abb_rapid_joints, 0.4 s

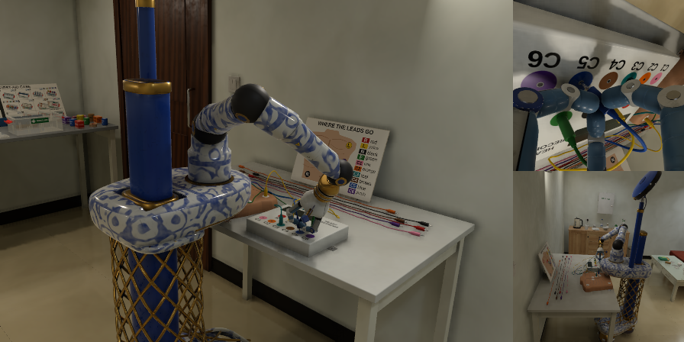R joints 117 66 55 109 -36 66 -123, 193 -274 71, 7 58 -81, 12 80 59, 8, tips 0 -8 131, 12 5 133, -14 5 132. Torso joints 591. Base. Camera -837 -1074 614, 69 67 -28, 70 -72 3
MoveAbsJ [116.7,66.1,55.4,109.2,-35.8,66.5,-122.7], vmax, fine, tool0;
g_MoveTo 7.7;
Set_thumb [0.0,-8.2,130.6];
Set_index [11.9,5.1,132.5];
Set_middle [-13.6,4.9,132.4];
Set_torso [591.2];
Set_base [0.0,0.0,0.0];

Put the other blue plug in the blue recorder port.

MoveAbsJ [116.6,63.7,55.4,111.5,-37.9,63.3,-121.3], vmax, fine, tool0;
g_MoveTo 0.0;
Set_thumb [0.0,-5.6,128.9];
Set_index [1.9,1.3,126.4];
Set_middle [-4.0,2.6,126.6];
